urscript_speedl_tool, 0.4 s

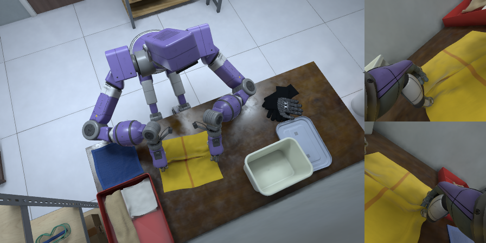R -96 1169 220, 1 100 -3, 23 -3 -97, 0, tips 16 42 122, 23 58 124, 7 57 123, -11 43 56. L 144 1166 273, 1 100 -3, -23 3 97, 43, tips 15 -18 124, 24 -76 125, 7 -76 126, -10 -40 66. Base. Camera 1200, 0 94 35, 100 0 0

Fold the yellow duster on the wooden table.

speedl(in_tool([0.007, 0.002, -0.084, -0.04, -0.01, -0.02]), a=5) # right
rq_move(254) # right
set_thumb([-0.002, 0.004, 0.001]) # right
set_index([0.000, 0.000, 0.000]) # right
set_middle([0.000, 0.000, 0.000]) # right
set_ring([0.000, 0.000, 0.000]) # right
speedl(in_tool([-0.010, 0.001, -0.055, -0.01, 0.13, -0.03]), a=5) # left
rq_move(131) # left
set_thumb([0.000, 0.004, 0.002]) # left
set_index([0.000, -0.005, 0.000]) # left
set_middle([0.000, -0.003, 0.000]) # left
set_ring([0.000, 0.000, 0.000]) # left
set_base([0.000, 0.000, 0.000])
